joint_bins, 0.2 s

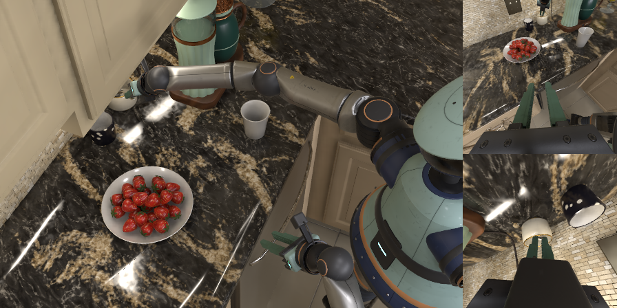R joints 79 60 -86 35 59 -52 -105, 525 -753 1017, 29 -60 -74, 95 15 26, 7. L joints 72 23 -68 124 -117 66 25, 362 -104 1133, 24 -73 -64, -95 -31 0, 22. Torso joints 430. Camera 664 500 2330, -20 -57 -80, -94 35 -2

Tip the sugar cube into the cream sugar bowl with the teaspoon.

125 132 134 131 131 131 152 0 128 128 128 128 128 128 128 71 128
